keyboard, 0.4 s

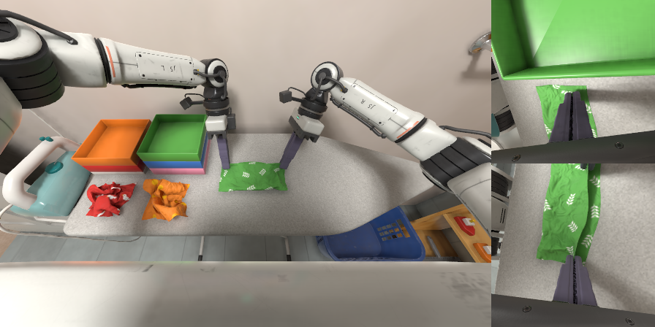R 124 435 303, -28 89 -35, 0 37 93, 2. L -63 436 303, 6 93 -37, 0 37 93, 2. Base. Head 0 55. Camera 1342, 0 82 57, 100 0 0

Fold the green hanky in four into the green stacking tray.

R> a1 r1 w7 z36 L> r3 w9 l1 z36
